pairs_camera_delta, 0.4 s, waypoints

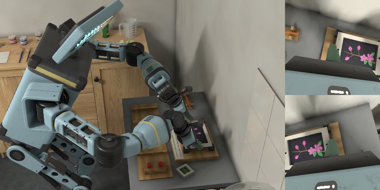R 247 224 1570, 59 61 52, 10 58 -81, 0. L 227 109 1729, 59 62 52, 11 58 -80, 0. Base. Camera 1160, -4 -81 -58

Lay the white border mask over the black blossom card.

R: position x=+0 y=-2 z=-7 rotation rx=+0.4 ry=-0.2 rz=-0.3 | L: position x=-3 y=-15 z=-2 rotation rx=-0.3 ry=+0.2 rz=+0.1 grip=+1
